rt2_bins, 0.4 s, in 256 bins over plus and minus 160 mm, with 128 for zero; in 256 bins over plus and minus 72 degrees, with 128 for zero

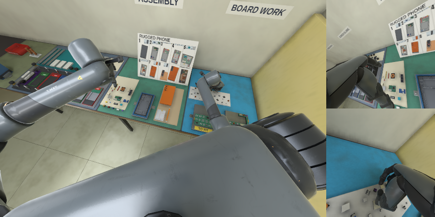R 466 -538 26, -1 0 -100, 14 -99 0, 4, tips 17 32 108, 25 60 109, 6 44 75, -13 40 67. L 582 78 268, 0 0 -100, -100 0 0, 96, tips 17 13 122, 29 -106 123, 6 -107 125, -18 -107 121. Base. Camera 111 -22 676, 45 -16 -88, -34 -94 0

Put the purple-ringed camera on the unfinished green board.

0 130 129 117 129 128 128 244 128 128 128 128 128 128 128 128 128 128 128 128 128 128 128 128 128 128 0 128 128 128 128 128 128 128 128 128 128 128 128 128 128 128
